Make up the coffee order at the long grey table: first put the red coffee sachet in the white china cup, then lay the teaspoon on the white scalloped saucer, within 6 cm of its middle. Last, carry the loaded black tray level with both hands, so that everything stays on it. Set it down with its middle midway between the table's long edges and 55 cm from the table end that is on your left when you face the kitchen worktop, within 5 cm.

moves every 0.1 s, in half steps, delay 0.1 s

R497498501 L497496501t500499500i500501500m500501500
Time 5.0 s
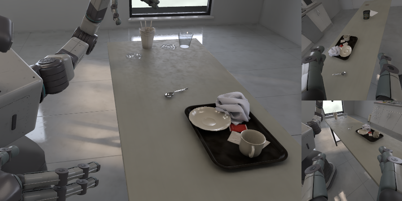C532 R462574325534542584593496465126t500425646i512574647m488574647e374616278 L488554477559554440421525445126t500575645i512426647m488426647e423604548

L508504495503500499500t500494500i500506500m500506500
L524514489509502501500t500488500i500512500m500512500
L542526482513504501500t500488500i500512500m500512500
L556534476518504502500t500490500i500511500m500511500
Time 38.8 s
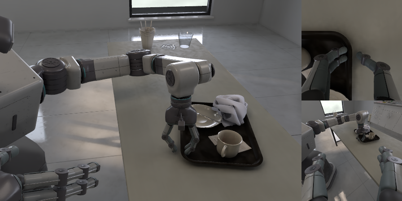C532 R462574325533542584593496465126t500425646i512574647m488574647e374616278 L524641412505599485401508515022t500520645i512481647m488481646e487610505

L463496531499520502500
L469496530499518502500
L473498528500516500500
L476498523500512500500
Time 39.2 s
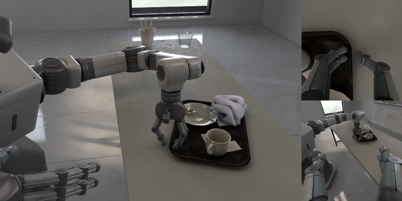C532 R462574325533542584593496465126t500425646i512574647m488574647e374616278 L516641419503599484405507530022t500520645i512481647m488481646e481609514

L481498519502510501500
L487498513502506501500i500502499
L491498506500504500500
L493498503m500500501
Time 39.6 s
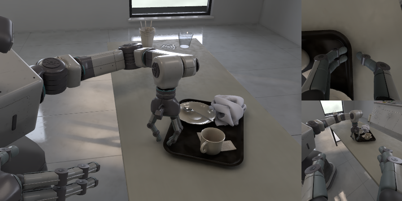C532 R462574325533542584593496465126t500425646i512574647m488574647e374616278 L513641423501599484407507536022t500520645i512481647m488481646e479608517

L496496502
hold
hold
Li500501500
R499498502t500503500i500498500m500498500 L498494499t500498500i500502500m500502499
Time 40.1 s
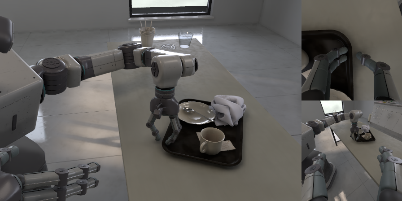C532 R462574325533542584593496465126t500425646i512574647m488574647e374616278 L512641423501599484407507537021t500520645i512482646m488481647e479608517

R505502510500504504500t500508500i500492500m500492500 L500482500i500501500m500504499
R514508523501508510500t500512500i500488500m500488500 L500466500t500495498i500504499m500507498
R522514533500510514500t500511500i500489500m500489500 L502452504500496496500t500494498i500504499m500507498
R527518539499512516500t500508499i500490499m500490499 L503444507499488490500t500500501i500501500m500499500
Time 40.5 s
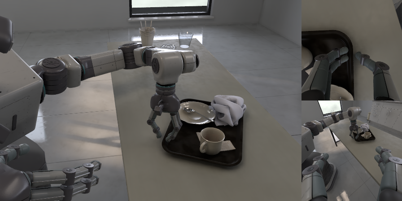C532 R465576329534544583592502461109t500436646i512562647m488562647e376616279 L513635423502599484407508536013t500516644i512485646m488487646e480607516

R531520544500514519500t500506500i500489500m500489500 L502442511500482486500t500499500i500501500m500501500
R534524551500516522500t500505500i500489500m500489500 L502442516500476481500t500503501i500498501m500496501
R537524553500518522500t500506500i500488500m500488500 L502444518501474477500t500501501
R538526555500518522500t500507500i500489500m500489500 L505442522498472477500e495482504
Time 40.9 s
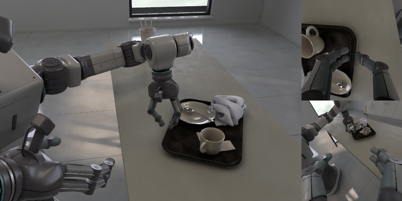C532 R473581339536550579586516451089t500443646i512550647m488550647e380615281 L514624426518597486404520521015t500517645i512484646m488485646e479605517

R537524553500518522500t500508500i500489500m500489500 L512452529496470483500
R539524554500518522500t500508500i500488500m500488500 L520466539494466491500
R541526555499518523500t500509500i500488500m500488500 L529482547490466501500
R541526555499518523500t500509500i500488500m500488500 L535490553487466506500
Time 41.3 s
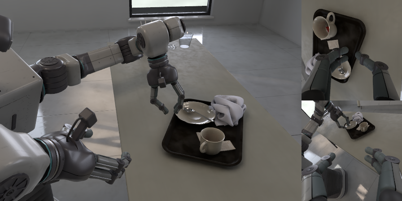C532 R481586348537555575577527442069t500451646i512538647m488538647e385613284 L518617432528595487404528501016t500517646i512484646m488484646e476603520

R539526554499518523500t500509500i500488500m500488500 L538492555486466507500
R539526554500520522500t500509500i500488500m500488500e537482524 L536492554486466507500
R539526554500520522500t500512500i500487500m500487500 L536492554486466507500
R539526554500522522500t500512500i500494500m500494500 L537494553486466507500
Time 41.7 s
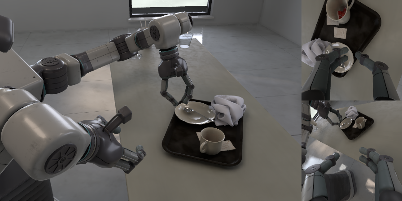C532 R490592360537561570563539432045t500462646i512525647m488525647e392610288 L526616444526595484406521475016t500517646i512484646m488484646e470602526

R540524557501522520500t500512500i500494500m500494500 L536494554485466509500
R540526557502524518500t500513500 L536494554486466510500
R539526554501524517500t500503499i500497499m500497499 L536494554487466509500
R537526553501524517500t500511496i500490497m500490497 L537494553487468509500
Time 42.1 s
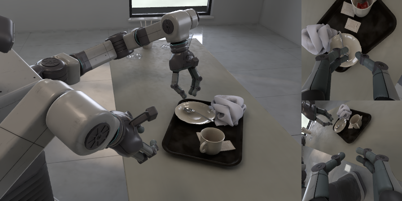C532 R500599372538567564542548423022t500478646i512517647m488517647e402607296 L535616456523595480415510448016t500517646i512484646m488484646e465602531

R539524554501524517500t500504500i500499500m500499500 L536492554487468509500
R539524554501522517500t500506499i500496499m500496499e537482545 L535492553488468511500
R539524554501522517500t500512496i500492497m500492497 L535492553488466511500
R539526554501524517500t500499501i500502501m500502501 L536494554488466511500
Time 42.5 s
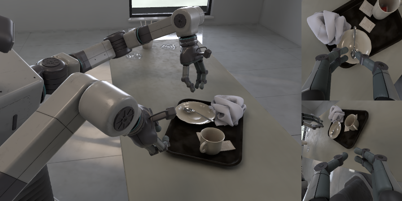C532 R507604382539571558525553419013t500483644i512513646m488513646e407604303 L542615466521595476427499431016t500517646i512484646m488484646e463602532

R538526555501524517500t500498502 L536494554489466510500
R539526554501524517500i500507502m500507502 L537494553488468511500
R538528551502522518500 L537492553488466511500
R537532545502520518500 L536496552488466511500
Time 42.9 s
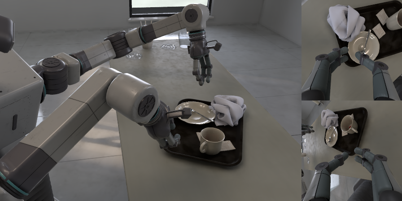C532 R517612394538577552502556417015t500483646i512515646m488515646e417601318 L552614479519594472449486415016t500517646i512484646m488484646e464602531

R532536532507514519500 L535504546490470512500
R524536518511508516500 L530516534491478518500
R517534506512504515500e513510535 L525530513494488520500
R512530503511502512500 L520540499496496521500
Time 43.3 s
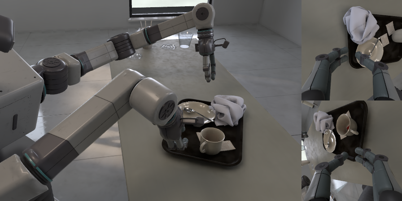C532 R523619399533578553489559420016t500483646i512516646m488516646e420601326 L558617486514594469465475410016t500517646i512484646m488484646e467603529

R507524500509500508500 L510538495496500517500e532506473
R504516498506500506500 L505526496497502512500e526502479
R498504499 L501510498498502506500e518500483
R497502501502500501500 L499504497
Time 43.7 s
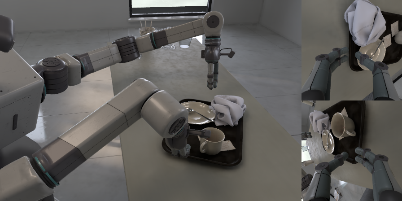C532 R525624400528577558485563424016t500483646i512516646m488516646e422603329 L560625485503594467468469410016t500517646i512484646m488484646e472604524

hold
hold
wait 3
R494494498
R492492497
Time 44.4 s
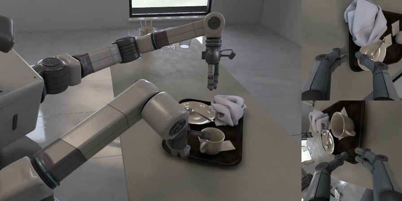C532 R525624400528577558485563424016t500483646i512516646m488516646e422603330 L561625485503594467468469410016t500517646i512484646m488484646e473604524

hold
hold
hold
R502514504502498504500 L494514494500500504500
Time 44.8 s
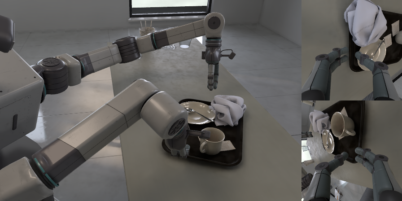C532 R525624399528577558485563424016t500483646i512516646m488516646e422603329 L561625485503594467468469410016t500517646i512484646m488484646e473604524

R508532505504498505500 L493532488500498507500
R515548507506498506500 L494546484499498509500
R516550505506498506500 L495548485499500509500
R507544504 L495544490
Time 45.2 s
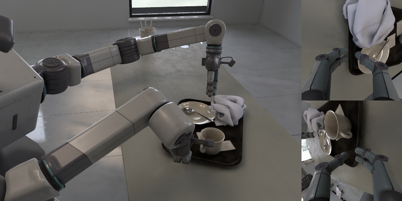C532 R528631401524576561484565426016t500483646i512516646m488516646e423606333 L560633483498594467470467410016t500517646i512484646m488484646e473605524

R498538503 L493538496
R496530500 L494526498
R496520500 L497518498
R496510500 L498508499
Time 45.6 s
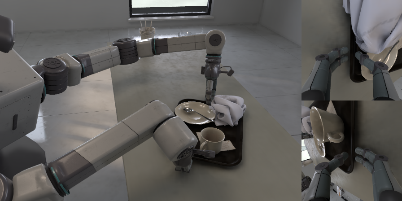C532 R528640401523576561483565426016t500483646i512516646m488516646e423611336 L560641482496594466471467410016t500517646i512484646m488484646e472606525

hold
Lm500499501
Rm500502501
Rt500503500i500498500m500499501 Lt500496500i500502500m500500501
R498498506t500506500i500496500m500497501 L496498495t500494500i500505500m500503501
R500498512m500496501 L495496492
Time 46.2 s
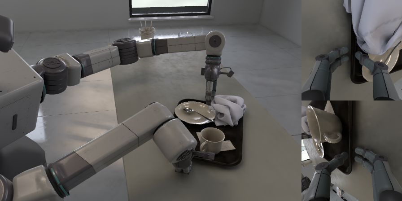C532 R528640401523576561483565426015t500483646i512516646m488514646e423611336 L560641482496594466471467410014t500516646i512484646m488486646e472606525

R500498512501502498500t500506500i500496500m500496500 L495494492t500500499i500505500m500503501
R497496508t500506500i500495500m500495500 L496494495i500505500m500504500
Rt500505500i500501500m500499500 Lt500502500i500500499m500504500
Rt500504498i500496499m500496499 Lt500494498i500504498m500503499
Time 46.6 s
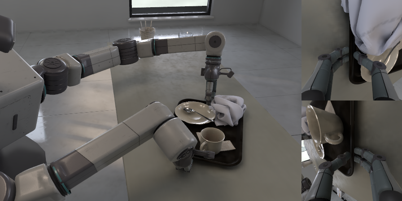C532 R529641403524576561483565426004t500490646i512513647m488510647e424611337 L559641481496594467471467410008t500513645i512488647m488489647e472606525

Rt500513492i500488494m500488494 Lt500483493i500512494m500510495
Rt500521486i500479490m500480489 Lt500475487i500520491m500518491
Rt500523485i500478489m500478488 Lt500475486i500522490m500520490
R495494497500500500500 Li500521489m500519490
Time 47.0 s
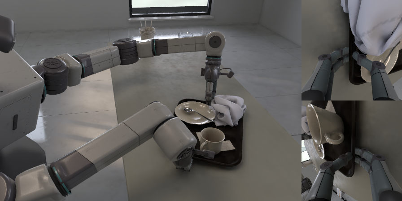C532 R529641403524575561483565426000t500494644i512510646m488508646e424611337 L559641480496594466471467410001t500509644i512490646m488491646e472606525

L496494502t500478487i500521489
R495494497
R495492497t500522487 L496490502t500479488
R495488497 L498486503
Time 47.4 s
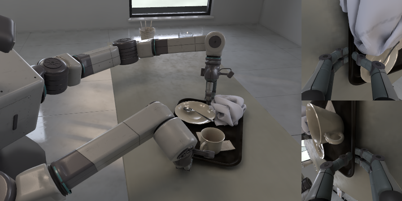C532 R529641404523575561483565426000t500495644i512510646m488508646e424611337 L559641480496594466471466411000t500507643i512490646m488492645e472606525

R495482497 L498482503
R495478497 L498482503
R496480495 L496482502
R496484495 L496484502
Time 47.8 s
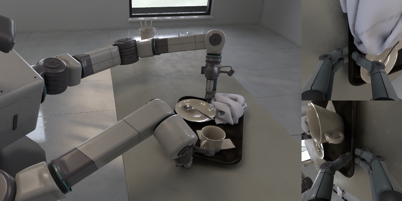C532 R529638404523575561483565426000t500494644i512510646m488508646e424610337 L559639480496594466471466411000t500507643i512490646m488492645e472606524

R496488495
L499492502
hold
hold
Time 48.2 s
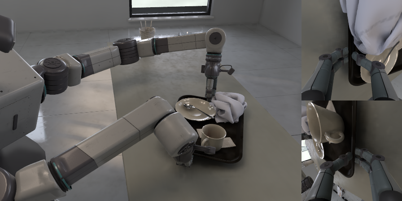C532 R529637404523575562483565426000t500495644i512510646m488508646e424609338 L559638480496594466471466411000t500507643i512490646m488492645e472606524

hold
R489490502 L492490509
R485486509e500494500 L487486516i500522489
R480482516499500497500e499494497 L481480521
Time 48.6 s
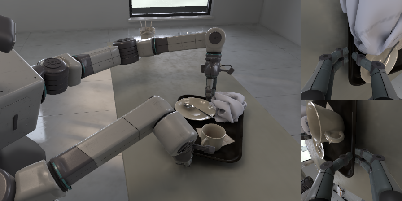C532 R528637404523575562483565426000t500494644i512510646m488508646e424609337 L559638481496594466471466411000t500507643i512490646m488492645e472606525

R478480519e499496497 L478478526500500496500
R474482526 L474480533
R471484531 L470484540501498498500
R469488537498498499500 L464488545501496498500
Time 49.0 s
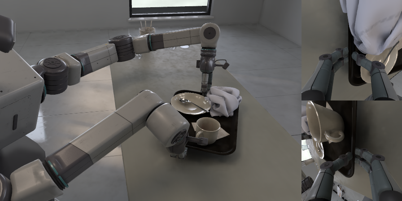C532 R524634411524575561484565426000t500494644i512510646m488508646e423609334 L554635487497594465471466411000t500507643i512491646m488493645e466604530

R467490540498496499500 L457492551
R462494547 L452494560503496499500
R461494553501496498500 L450494563503496499500
R459494557501494498500e504502512 L445494567503494499500t500480489i500522488e446490529
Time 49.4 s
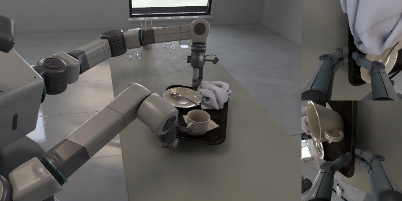C532 R518634419523575562485565426000t500494644i512510646m488508646e423610334 L546634497498594465473466410000t500507643i512491646m488493645e458601535

R457494560500494500500e505498515 L442494572501494498500e442492531
R453494565500494500500e504498519 L438494577501494498500
R451494566500494500500 L436494578503494499500
R454494561498496499500 L439494572502494501500
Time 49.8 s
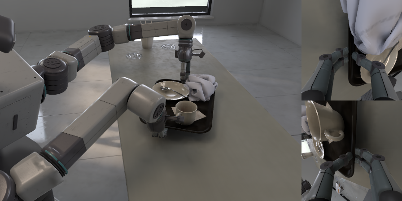C532 R508634435520575563489566425000t500494644i512510646m488508646e424610337 L533634513501594465477466409000t500507643i512491646m488493645e440597543

R459494557498496499500 L444496569
R461494556500496500500 L448496566503496499500e455498511
R464496548500496500500 L453494558503496499500
R466500542 L457498551503496499500
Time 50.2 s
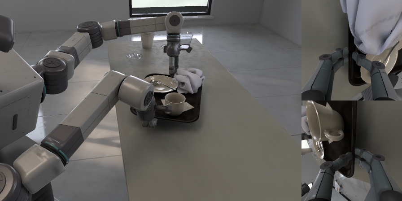C532 R502634445518575563491565425000t500494644i512510646m488508646e424611340 L524634524501594465480466408000t500507643i512491646m488493645e431596546

R470504535500498500500t500521487 L462504544
R473510530 L468510539i500523487m500517491
R478512526 L477514533
R484516518e500504507 L485518524
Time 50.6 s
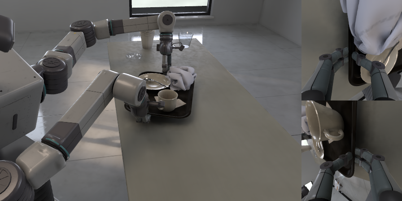C532 R496637454517575564492565425000t500494644i512510646m488508646e425612344 L517637533502594465481466408000t500507643i512491646m488493645e422596547

R487518509 L487518516
R493514500 L492514509
R497508498 L495508504
R498502496 L498504503
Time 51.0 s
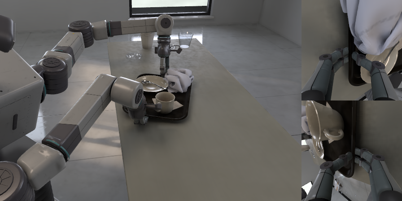C532 R495641455517575564492565425000t500494644i512510646m488508646e425614344 L516641535501594465481466408000t500507643i512491646m488493645e421596547

R498498496
hold
R498496496
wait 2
Rt500511494i500489495m500489495
Rt500501500i500499500m500499500
Rt500499500i500501500m500501500 Lt500481490i500524486
Rt500499500i500502500m500502500
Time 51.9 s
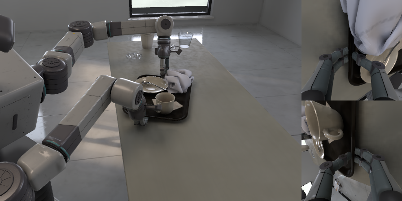C532 R494641455517575564492565425001t500492645i512511646m488509646e425614344 L516642535501594465481466408000t500507643i512491646m488493645e421596547

Rt500499499i500502499m500502499
Rt500498499i500502499m500503499
Rt500492500i500507500m500508500
Rt500490501i500508501m500510501
Rt500493501i500509501m500511501
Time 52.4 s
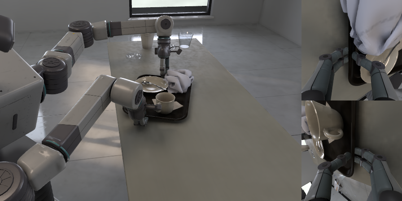C532 R494641456517575564492565425005t500489644i512513646m488510645e425614344 L516642535501594465481466408000t500507643i512491646m488493645e421596547

Rt500497501i500508501m500510502
R499500494i500507501m500509502
R498502492m500509502
R498502492i500506501
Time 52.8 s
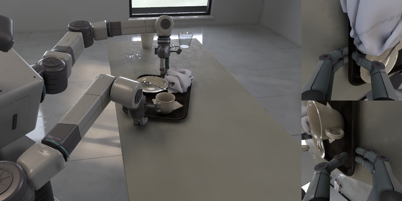C532 R494640456517575563492565425017t500482645i512518646m488515646e425613344 L516642535501594465481466408000t500507643i512491646m488493645e421596547

R498500492m500508502
R498500492m500508502
R497500491
R497500491i500503501
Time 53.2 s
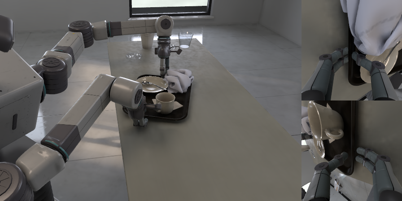C532 R494640454517575564492565425019t500482645i512520646m488517646e425613342 L516642535501594465481466408000t500507643i512491646m488492645e421596547

hold
R497494493 L496494502
R495482490i500502501 L498490506
R494466484499500497500i500499501 L501488513
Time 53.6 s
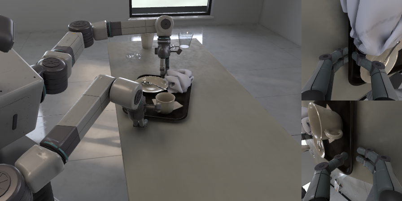C532 R494639453517575563492565425022t500482645i512522647m488520647e424613341 L516642536501594465481466408000t500507643i512491646m488493645e421596547

R494450480i500495500m500498500 L504490517
R493446474494502494500m500495499 L506492520
R490450467487504487500i500496499m500494499e497460479 L508494524504498498500
R489454465482506479500e494454472 L509494530506498499500
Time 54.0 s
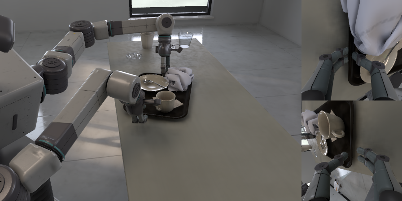C532 R494632449519576562493564424021t500482645i512519647m488521648e424610339 L517641538501594465481466408000t500507643i512491646m488493645e422596547

R491460463480506475500 L510494533506500499500
R491462463479506474500i500499500 L511494535506500499500e528506497
R492466461476506475500e492472483 L511496535t500482491i500524485
R491466463477506476500e497506493 L512496536504500498500
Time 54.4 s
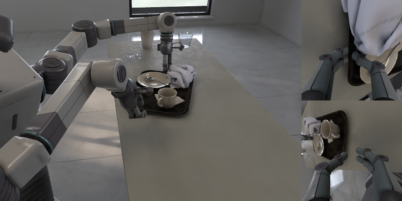C532 R492623440536579549500552415018t500482645i512517647m488517647e422599331 L520640546502595468481469407000t500507643i512491646m488492645e427597547

R489466465479506477500e502532501 L512496536507500497500
R492472469482508479500e503532502 L512496536
R492474471484506480500e502518501 L512494536
R492478478486504484500e502508501 L512494536506498499500
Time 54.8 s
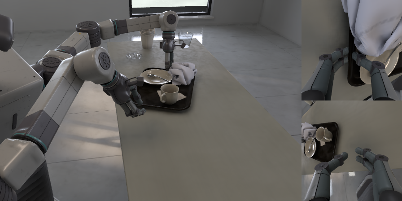C532 R491617433551579535503539408017t500482645i512517647m488517647e422604331 L523641554502595469481470406000t500507643i512491646m488492645e432596546

R494480484489504488500e501504503 L509494537
R495488490493504493500 L511496535
R496492495496502495500 L512494536505500496500
R498496496 L512496536507500497500
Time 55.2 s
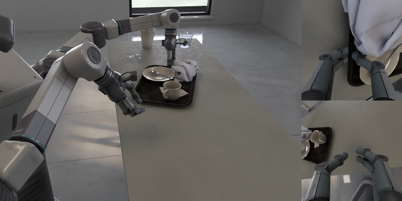C532 R491614430557577529503533406017t500482645i512517647m488517647e422604331 L526640561503595470482471406000t500507643i512491646m488492645e437596544

L512496536
L512494536506500499500
L512494534
L510494533507500497500
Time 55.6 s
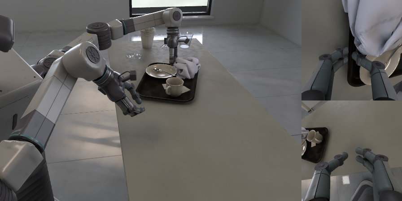C532 R491614430558576528504532405017t500482645i512517647m488517647e422604330 L529640568503596472481473406000t500507643i512491646m488492645e443596542

L508494529i500526484
L506496523506498499500
L506498520
L504500517
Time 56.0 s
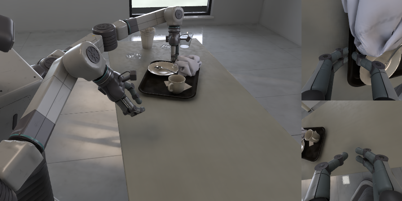C532 R491614430558576528504532405017t500482645i512517647m488517647e422604330 L531640575504596474482475405000t500507643i512490646m488492645e451597539

L501500513
L500498507
hold
L497496501t500483492
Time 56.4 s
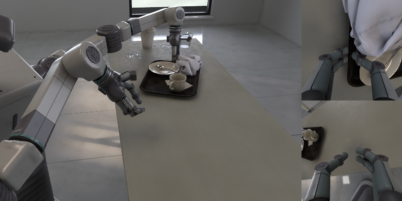C532 R491614430558576528503532405017t500482645i512517647m488517647e422604330 L532641577504596474482475405000t500507643i512490646m488492646e454597537

hold
hold
hold
L498496499500500500500t500491497i500514493m500510496
Lt500501500i500501500m500501500
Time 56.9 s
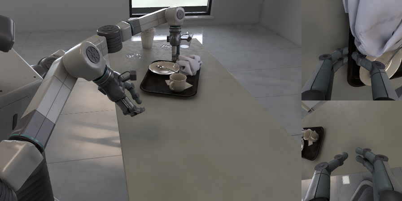C532 R491614430558576528504532405017t500482645i512517647m488517647e422604330 L532641577503596473482474405000t500507643i512490646m488491646e455597537

Li500499500m500499500
Lt500502499i500499499m500499499
Lt500502500i500499499m500499499
Lt500503500i500499499m500498499
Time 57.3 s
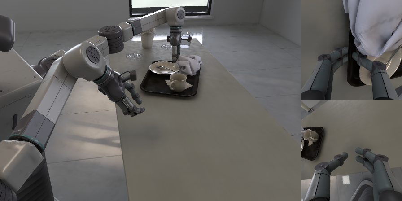C532 R491614430558576528503532405017t500482645i512517647m488517647e422604330 L532641577503596474482474405004t500509643i512487647m488489646e456597536

Lt500504500i500498499m500497499
Lt500503500i500498499
Lt500501500m500498500
Lt500499500
